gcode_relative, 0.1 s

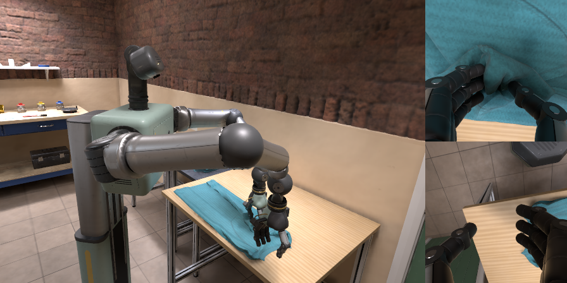R 533 -87 152, -1 -1 -100, -63 77 0, 54, tips 0 -37 145, 23 35 147, 0 35 147, -23 36 147. L 502 225 39, 0 1 -100, -71 71 0, 32, tips 0 25 145, 23 -24 146, 0 -24 146, -23 -24 146. Base. Camera 406 -832 737, -11 95 -30, 99 12 4

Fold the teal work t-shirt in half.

T1 G91 G1 X0.0 Y0.0 Z0.0 A0.0 B0.0 C0.0 S54.9
T2 G91 G1 X0.0 Y0.0 Z0.0 A0.0 B0.0 C0.0 S27.1
T2 M100 (thumb) 0.0 -0.4 -1.0
T2 M100 (middle) 0.0 -1.3 0.0
T2 M100 (ring) 0.0 -1.3 0.0
